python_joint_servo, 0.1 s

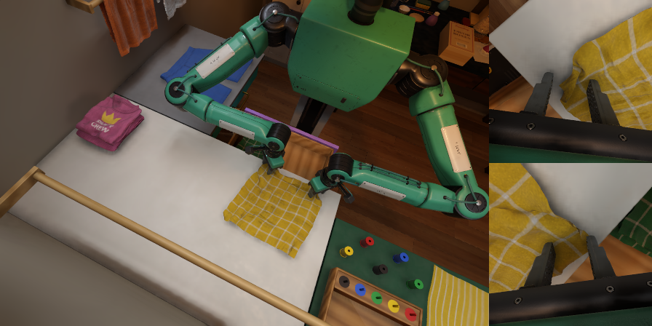R joints 61 33 -87 125 -117 93 136, 389 -82 794, -1 0 -100, -71 -70 0, 40. L joints 62 41 -87 126 65 -89 130, 405 132 793, 0 -1 -100, 72 -70 0, 43. Torso joints 596. Base. Camera 896 -35 1664, -48 -14 -87, -42 90 9
right.servo_j([1.072, 0.579, -1.519, 2.186, -2.037, 1.625, 2.373])
right.gripper.move(0.040)
left.servo_j([1.089, 0.723, -1.517, 2.204, 1.126, -1.562, 2.271])
left.gripper.move(0.043)
torso.move(0.596)
base.move(0.000, 0.000, 0.000)

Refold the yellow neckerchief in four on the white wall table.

right.servo_j([1.067, 0.581, -1.520, 2.182, -2.046, 1.615, 2.368])
right.gripper.move(0.030)
left.servo_j([1.089, 0.719, -1.516, 2.199, 1.127, -1.562, 2.270])
left.gripper.move(0.031)
